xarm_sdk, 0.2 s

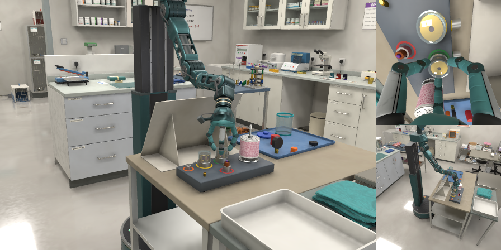R 609 -120 94, 0 0 -100, -74 67 0, 45, tips 0 -28 153, 27 15 153, -28 16 153. Base. Camera 1515 -916 508, -79 56 -26, 57 82 1
arm.set_servo_cartesian([609.1, -119.8, 93.7, -179.7, -0.1, -132.0])
arm.set_gripper_position(256)
arm.move_thumb(0.0, -28.4, 152.9)
arm.move_index(26.6, 15.4, 153.5)
arm.move_middle(-28.2, 16.3, 153.0)
base.move(0.0, 0.0, 0.0)

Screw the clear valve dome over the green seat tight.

arm.set_servo_cartesian([608.8, -118.5, 92.6, -179.7, -0.1, -155.0])
arm.set_gripper_position(170)
arm.move_thumb(0.0, -24.4, 150.9)
arm.move_index(22.6, 13.3, 150.5)
arm.move_middle(-21.2, 12.2, 150.0)
